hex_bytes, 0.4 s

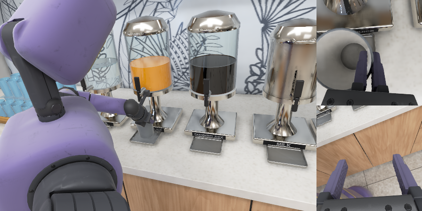R 192 343 95, 45 42 79, 83 13 -54, 68. L -88 488 815, 30 73 62, 86 8 -51, 6. Camera 601, -5 45 89, 99 10 0

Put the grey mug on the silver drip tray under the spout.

8017FF80180080080000080B7C491E800800800FFF
